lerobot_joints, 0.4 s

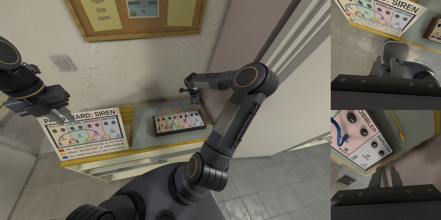R joints 33 28 21 95 -56 68 -34, 434 -442 167, -11 -35 -93, 76 -64 15, 22. L joints -32 4 -11 85 -18 98 19, 375 205 430, 0 0 -100, 0 -100 0, 22. Torso joints 517. Base. Camera 43 -30 746, 58 -24 -77, -39 -92 0
{"right_j1.pos": 32.5, "right_j2.pos": 27.8, "right_j3.pos": 20.8, "right_j4.pos": 95.4, "right_j5.pos": -56.3, "right_j6.pos": 67.9, "right_j7.pos": -34.2, "right_grip.pos": 20, "left_j1.pos": -31.6, "left_j2.pos": 4.0, "left_j3.pos": -11.1, "left_j4.pos": 84.8, "left_j5.pos": -18.4, "left_j6.pos": 98.0, "left_j7.pos": 18.9, "left_grip.pos": 20, "t1.pos": 517.3, "forward.pos": 0.0, "left.pos": 0.0, "turn_left.pos": 0.0}

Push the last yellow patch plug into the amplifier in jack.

{"right_j1.pos": 22.8, "right_j2.pos": 45.9, "right_j3.pos": 15.0, "right_j4.pos": 76.4, "right_j5.pos": -66.7, "right_j6.pos": 80.8, "right_j7.pos": -39.9, "right_grip.pos": 20, "left_j1.pos": -31.6, "left_j2.pos": 3.9, "left_j3.pos": -11.0, "left_j4.pos": 84.8, "left_j5.pos": -18.4, "left_j6.pos": 98.1, "left_j7.pos": 18.9, "left_grip.pos": 20, "t1.pos": 517.3, "forward.pos": -0.1, "left.pos": -0.1, "turn_left.pos": 0.0}
